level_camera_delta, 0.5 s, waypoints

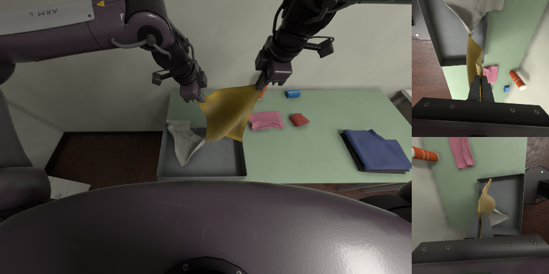R 172 311 352, -3 98 22, -3 22 -98, 4. L -13 375 357, 32 93 20, 3 -22 98, 3. Base. Head 0 62. Camera 851, 0 88 47, 100 0 0

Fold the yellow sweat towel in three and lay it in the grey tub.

R496486553510489497502 L504488530509490496497 B500500500
